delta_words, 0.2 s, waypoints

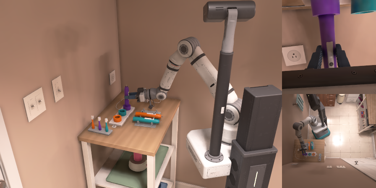R -105 775 1557, -97 15 17, -17 1 -99, 28. Base. Camera 884, -1 44 90, 100 2 0

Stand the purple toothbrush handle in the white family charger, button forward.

R right 0 open 18
